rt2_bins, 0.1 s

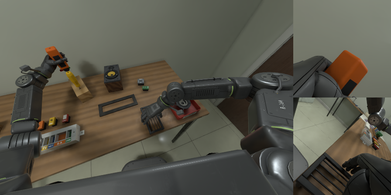R 339 -77 33, 0 0 -100, -20 98 0, 81, tips 12 -10 103, 18 89 104, 4 90 105, -11 90 102, -23 87 86. L 684 352 237, 39 -92 6, -90 -39 -22, 25, tips 23 -3 104, 17 -44 99, 4 -38 92, -9 -36 91, -23 -43 90. Base. Camera 125 -12 523, 59 -9 -80, -15 -99 0

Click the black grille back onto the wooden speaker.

0 128 128 128 128 128 128 1 128 128 128 128 128 128 128 128 128 128 128 128 128 128 128 128 128 130 128 128 128 222 128 128 128 128 128 128 128 128 128 128 128 128 128 128 128 128 128 128
